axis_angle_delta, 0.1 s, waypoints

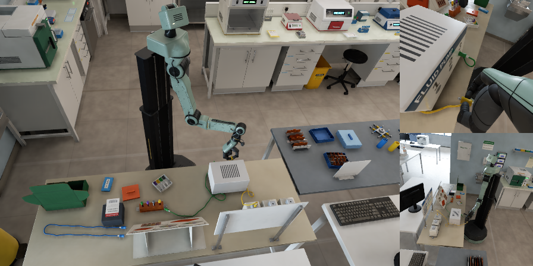R 530 73 45, 44 4 -90, -72 -58 -38, 3, tips 25 40 128, 24 69 132, 8 55 75, -13 52 67. Base. Camera 893 -1016 1571, -34 56 -75, 82 58 6

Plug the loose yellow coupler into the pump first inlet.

position: 1.2 -1.4 0.1; rotation: -0.56 0.25 0.79 0.5; gripper: 0.0; thumb: 0.0 0.8 -0.4; index: 0.2 -0.8 -0.3; middle: 0.0 -0.1 0.1; ring: 0.0 0.0 0.0
base: 0.0 0.0 0.0
